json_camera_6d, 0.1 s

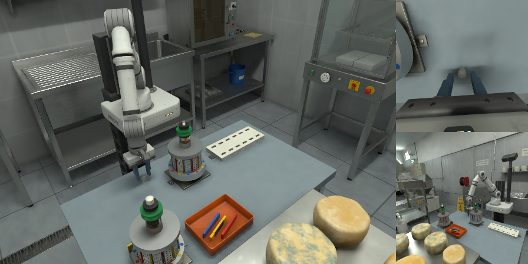R -221 172 1125, 4 83 55, -80 36 -48, 38. Base. Camera 777, -4 -84 -54
{"arm": {"position": [-0.221, 0.172, 1.125], "rotation": [0.599, 0.421, -0.681, -0.800, 0.356, -0.483], "gripper": 0.038}, "base": [0.000, 0.000, 0.000]}

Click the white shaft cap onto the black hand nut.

{"arm": {"position": [-0.220, 0.185, 1.133], "rotation": [0.599, 0.421, -0.681, -0.800, 0.355, -0.484], "gripper": 0.038}, "base": [0.000, 0.000, 0.000]}
